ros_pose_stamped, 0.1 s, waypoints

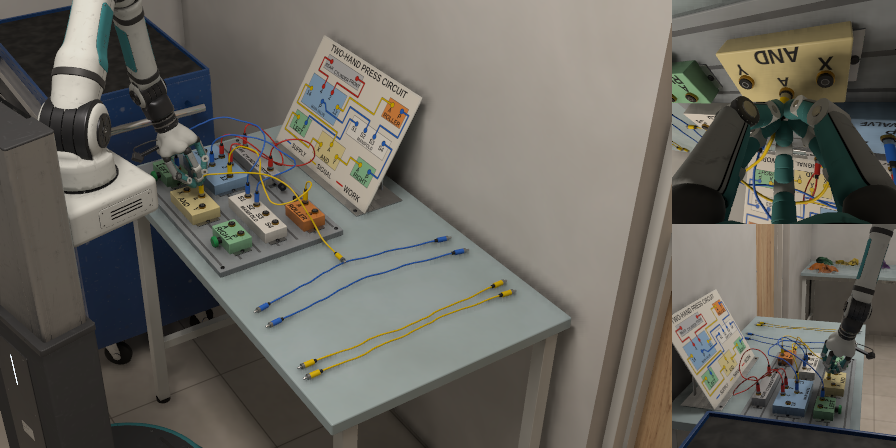R 446 163 94, 22 -33 -92, 96 23 14, 8, tips 0 -12 147, 11 -4 147, 7 10 148, -7 9 147, -11 -3 147. Base. Camera -770 -1561 1346, 58 59 -55, 71 -70 0
pose: {position: {x: 0.4460, y: 0.1626, z: 0.0937}, orientation: {x: 0.616, y: 0.762, z: -0.060, w: 0.191}}
gripper: {position: 0.0080}
thumb: {thumb_x: 0.0000, thumb_y: -0.0121, thumb_z: 0.1474}
index: {index_x: 0.0108, index_y: -0.0037, index_z: 0.1473}
middle: {middle_x: 0.0074, middle_y: 0.0100, middle_z: 0.1479}
ring: {ring_x: -0.0067, ring_y: 0.0093, ring_z: 0.1468}
little: {little_x: -0.0107, little_y: -0.0032, little_z: 0.1469}
base: {forward: 0.0000, left: 0.0000, turn_left: 0.000}

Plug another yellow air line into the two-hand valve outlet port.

pose: {position: {x: 0.4467, y: 0.1612, z: 0.0980}, orientation: {x: 0.617, y: 0.762, z: -0.059, w: 0.188}}
gripper: {position: 0.0000}
thumb: {thumb_x: 0.0000, thumb_y: -0.0098, thumb_z: 0.1463}
index: {index_x: 0.0093, index_y: -0.0036, index_z: 0.1464}
middle: {middle_x: 0.0064, middle_y: 0.0085, middle_z: 0.1470}
ring: {ring_x: -0.0065, ring_y: -0.0061, ring_z: 0.1398}
little: {little_x: 0.0023, little_y: 0.0088, little_z: 0.1379}
base: {forward: 0.0001, left: -0.0001, turn_left: -0.001}
